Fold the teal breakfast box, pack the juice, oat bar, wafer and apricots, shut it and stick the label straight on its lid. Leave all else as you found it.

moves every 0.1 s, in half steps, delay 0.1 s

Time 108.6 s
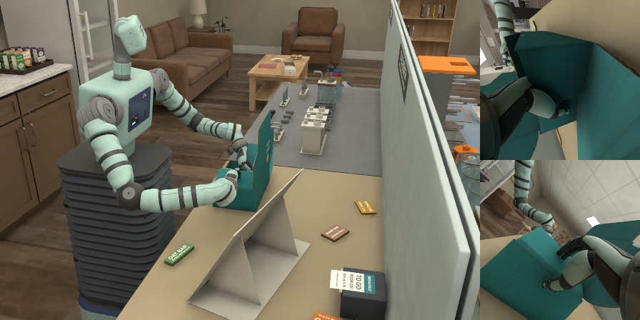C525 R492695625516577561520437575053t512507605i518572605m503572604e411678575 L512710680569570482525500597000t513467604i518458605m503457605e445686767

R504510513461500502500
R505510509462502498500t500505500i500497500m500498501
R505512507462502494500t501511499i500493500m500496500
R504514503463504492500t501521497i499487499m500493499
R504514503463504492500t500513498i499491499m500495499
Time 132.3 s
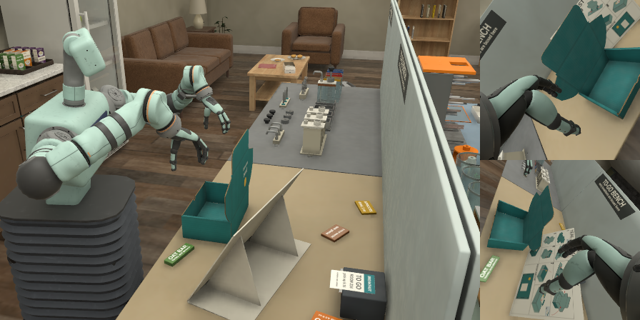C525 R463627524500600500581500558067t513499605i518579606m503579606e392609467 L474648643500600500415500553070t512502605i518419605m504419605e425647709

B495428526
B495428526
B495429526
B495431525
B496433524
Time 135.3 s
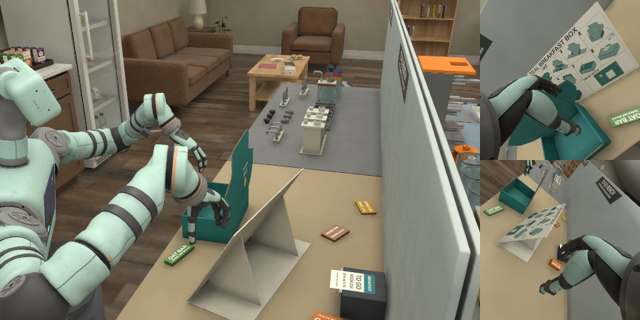C525 R481628447500600500562500578067t513499605i518579606m503579606e427610373 L458649565500600500404500528070t512502605i518419605m504419605e393646616

R500544500500500502500e508540501 L502544502500500502500e481478529
R502552500e504542499 L502552502e484492524
R500548500e502540498 L500548502e489504519
R496538499e504536501 L496536499498500500500e496510514
R496532499e504534501 L496530499e500514510
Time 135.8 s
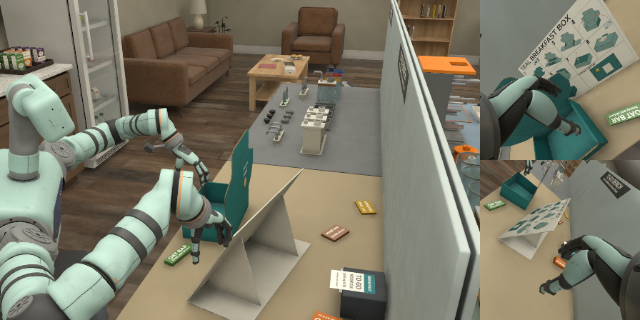C525 R482640448499600500562501578067t513499605i518579606m503579606e427619373 L459662565499600501404499528070t512502605i518419605m504419605e389641623

R496532499e504534501 L496534499e500518510
R496534499e502534500 L496534499e501518508
R496530499e500530502 L498530500e503516509
R496528497e498528502 L498526500e503518507
R494520497e495524503 L494518499500500498500e501514506
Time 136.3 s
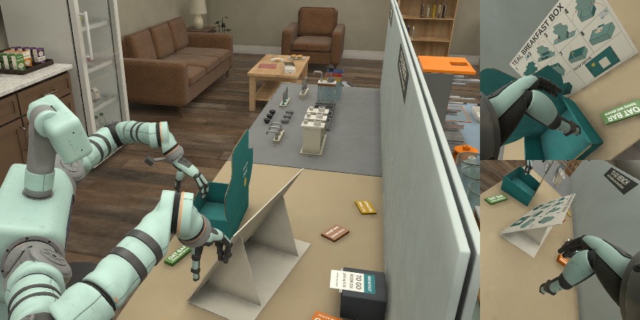C525 R481650448499600500562501578067t513499605i518579606m503579606e426627372 L459672565499600500404499528070t512502605i518419605m504419605e389645626

R492504499500500498500e495514503 L494502499e497502504
R492494499
hold
hold
hold
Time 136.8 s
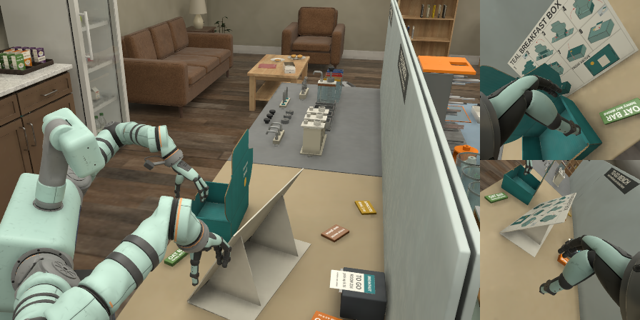C525 R481652448500600500563500578067t513499605i518579606m503579606e424629373 L458673565500600500404500528070t512502605i518419605m504419605e388646626

R524516500500498500500
R553530500500496500500 L498500502
R573542499500496500500
R585548499500494500500
R589550502500494498500
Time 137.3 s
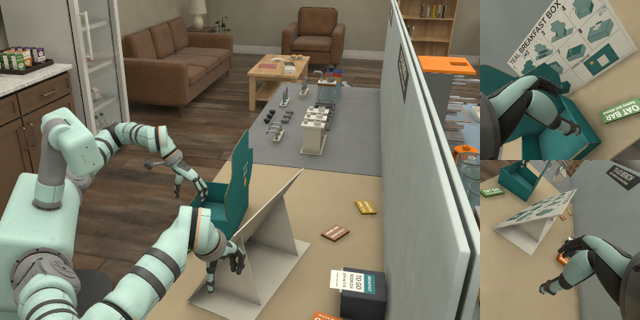C525 R491658447499600500561500579067t513499605i518579606m503579606e435639374 L458674565500600500404500528070t512502605i518419605m504419605e388646626

R588550504498494498500
R588552508498494498500
R587554514498494498500
R586554522500494498500
R583554527501494496500
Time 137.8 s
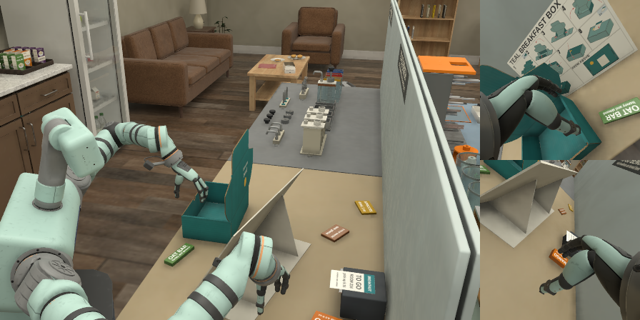C525 R516673449498600500555501583067t513499605i518579606m503579606e452655385 L458674565500600500404500528070t512502605i518419605m504419605e388646626

R580554535499494496500
R577554540498494498500
R576554546499492496500
R571554548499494496500
R560546542501496496500
